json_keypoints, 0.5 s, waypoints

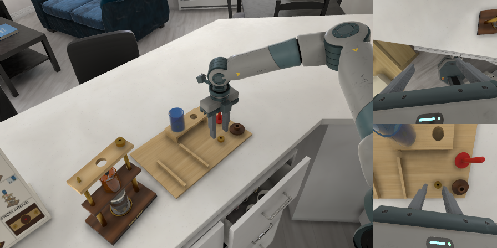R 566 -523 69, 0 1 -100, -40 -92 0, 46. L 589 258 276, 0 0 -100, 0 -100 0, 128. Base. Camera 230 130 829, 43 -58 -70, -84 -54 -7
{"right": {"points": [566.7, -523.6, 189.4, 579.4, -492.4, 69.5, 553.2, -553.1, 69.2]}, "left": {"points": [589.5, 258.1, 396.5, 589.5, 184.2, 276.4, 589.3, 332.2, 276.6]}, "base": [0.0, 0.0, 0.000]}

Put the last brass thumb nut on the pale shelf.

{"right": {"points": [562.0, -533.5, 174.1, 574.0, -502.5, 54.2, 550.1, -564.2, 54.1]}, "left": {"points": [589.8, 258.5, 396.2, 589.7, 184.6, 276.2, 589.5, 332.6, 276.3]}, "base": [-0.1, 0.0, 0.000]}
